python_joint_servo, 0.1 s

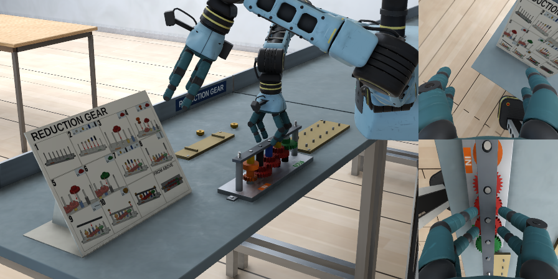R joints 107 37 -109 126 95 -75 111, 352 -89 117, 0 0 -100, 90 -43 0, 30, tips 19 -23 130, 19 23 131, -19 23 131, -19 -23 131. L joints -7 111 33 90 -76 87 -71, 488 466 402, 47 6 -88, 13 -99 0, 112, tips 19 66 131, 19 -66 131, -19 -66 131, -19 66 131. Torso joints 708. Base. Camera 238 1658 733, 15 -93 -34, -99 -16 0
right.servo_j([1.859, 0.653, -1.908, 2.195, 1.665, -1.312, 1.931])
right.gripper.move(0.030)
right.move_thumb(0.019, -0.023, 0.130)
right.move_index(0.019, 0.023, 0.131)
right.move_middle(-0.019, 0.023, 0.131)
right.move_ring(-0.019, -0.023, 0.131)
left.servo_j([-0.127, 1.945, 0.578, 1.573, -1.329, 1.515, -1.244])
left.gripper.move(0.112)
left.move_thumb(0.019, 0.066, 0.131)
left.move_index(0.019, -0.066, 0.131)
left.move_middle(-0.019, -0.066, 0.131)
left.move_ring(-0.019, 0.066, 0.131)
torso.move(0.708)
base.move(0.000, 0.000, 0.000)

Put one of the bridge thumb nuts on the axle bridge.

right.servo_j([1.898, 0.700, -1.866, 2.180, 1.734, -1.373, 1.808])
right.gripper.move(0.033)
right.move_thumb(0.019, -0.024, 0.130)
right.move_index(0.019, 0.025, 0.131)
right.move_middle(-0.019, 0.025, 0.131)
right.move_ring(-0.019, -0.025, 0.131)
